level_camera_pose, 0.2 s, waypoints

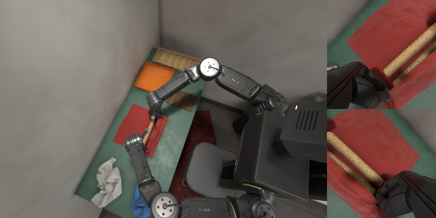R -29 916 335, 55 81 -21, -75 59 29, 0, tips 12 46 99, 19 48 105, 2 49 105, -11 42 102, -23 43 92. L -106 916 150, 55 81 -21, 75 -59 -30, 0, tips 14 -35 104, 19 -44 106, 3 -38 103, -11 -38 103, -23 -40 92. Base. Camera 1783, 0 92 39, 100 1 0
R493729334555581479425559529000t500500500i500500500m500500500r500500500l500500500 L473729287555581479575441470000t500500500i500500500m500500500r500500500l500500500 B500500500

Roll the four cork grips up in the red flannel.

Rt506520486i497480490m502489494r500501500 Lt505464477i496524487m501507496
